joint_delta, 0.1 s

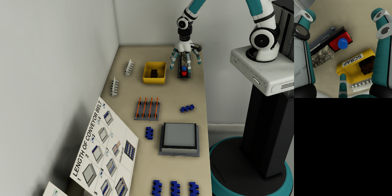R joints 48 20 128 0 33 -24, 336 -301 119, 0 0 -100, 91 -41 0, 158, tips 0 -86 147, 84 -27 147, 52 71 147, -52 72 147, -84 -27 146. Torso joints 764. Base. Camera 942 1064 1056, -20 -75 -62, -95 31 -6

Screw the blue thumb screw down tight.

R500502498500500465484t500510500i490503500m494492500r506492500l510503500 B500500500
